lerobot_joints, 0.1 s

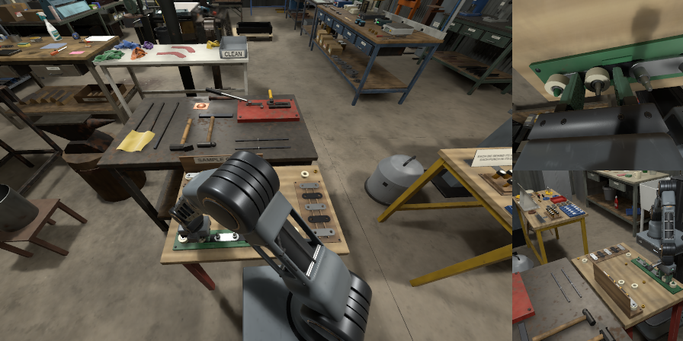R joints -55 38 109 0 34 55, 307 359 40, 0 0 -100, 0 -100 0, 47. Torso joints 518. Base. Camera 19 163 724, 66 -3 -75, -5 -100 0
{"j1.pos": -55.4, "j2.pos": 37.6, "j3.pos": 108.7, "j4.pos": -0.1, "j5.pos": 34.0, "j6.pos": 55.3, "grip.pos": 50, "t1.pos": 518.4, "forward.pos": 0.0, "left.pos": 0.0, "turn_left.pos": 0.0}

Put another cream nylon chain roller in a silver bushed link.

{"j1.pos": -54.3, "j2.pos": 33.7, "j3.pos": 108.2, "j4.pos": 0.0, "j5.pos": 38.4, "j6.pos": 54.2, "grip.pos": 57, "t1.pos": 518.4, "forward.pos": 0.1, "left.pos": 0.0, "turn_left.pos": 0.0}
